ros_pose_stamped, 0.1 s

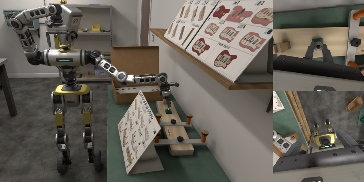R 278 22 512, 0 0 -100, 0 -100 0, 110. L 367 753 111, 10 29 -95, 94 -33 0, 26. Base. Camera 1557 332 783, -90 13 -42, 13 99 4
right_pose: {position: {x: 0.2784, y: 0.0216, z: 0.5120}, orientation: {x: -1.000, y: 0.001, z: 0.000, w: 0.000}}
right_gripper: {position: 0.1100}
left_pose: {position: {x: 0.3669, y: 0.7530, z: 0.1108}, orientation: {x: -0.806, y: -0.571, z: -0.127, w: 0.091}}
left_gripper: {position: 0.0260}
base: {forward: 0.0000, left: 0.0000, turn_left: 0.000}

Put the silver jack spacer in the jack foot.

left_pose: {position: {x: 0.3664, y: 0.7530, z: 0.1088}, orientation: {x: -0.806, y: -0.571, z: -0.127, w: 0.091}}
left_gripper: {position: 0.0000}
base: {forward: -0.0001, left: 0.0000, turn_left: 0.000}
